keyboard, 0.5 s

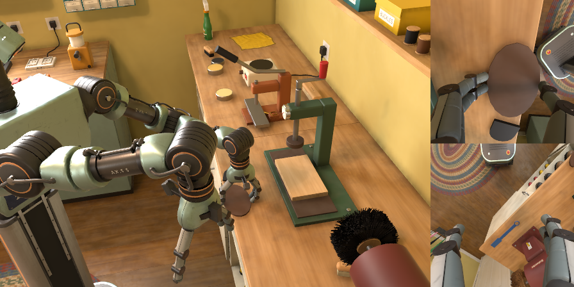R -61 613 499, -1 100 1, 59 0 81, 126, tips 0 -75 146, 12 74 147, -12 74 147. L 31 941 962, 3 100 1, -99 3 -16, 86, tips 0 71 144, 12 -31 147, -12 -32 147. Camera 957, -4 59 80, 100 6 0

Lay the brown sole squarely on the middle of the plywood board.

R> d1 L> r11 x19 middle 0 1 0
